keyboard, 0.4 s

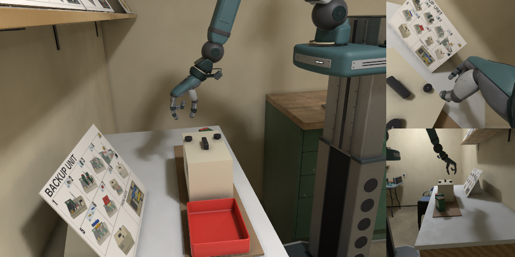R -48 329 1028, 0 100 2, -97 0 -23, 24, tips 15 20 124, 15 73 125, 6 44 75. Camera 587, -2 35 94, 100 5 0

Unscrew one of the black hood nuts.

> a1 f2 s2 x1
